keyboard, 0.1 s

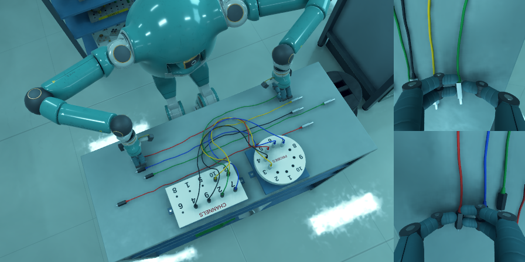R -304 1115 334, 3 98 -19, 37 -19 -91, 6, tips 0 -13 128, 12 10 130, -12 11 131. L 264 1115 596, 12 98 -14, -39 18 90, 6, tips 0 13 129, 12 -10 130, -12 -11 130. Base. Camera 1121, -7 93 37, 100 7 0

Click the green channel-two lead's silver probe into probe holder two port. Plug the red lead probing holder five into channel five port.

R> d2 r13 s1 i1 l3 x6 middle 0 -1 -1 L> r12 s4 k1 j2 x6 thumb 0 -1 0 index 0 1 0
